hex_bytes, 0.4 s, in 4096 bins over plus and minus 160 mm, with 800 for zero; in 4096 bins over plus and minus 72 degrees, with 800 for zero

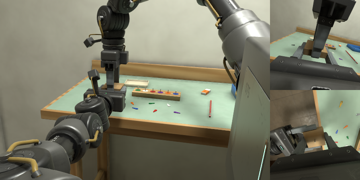R -62 253 766, 0 100 0, 16 0 99, 59. L -62 263 767, 16 0 99, 99 0 -16, 60. Camera 1193, 1 32 95, 100 -3 0

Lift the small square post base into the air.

8077FD7F98017FD7FF5D9800800800800800800929
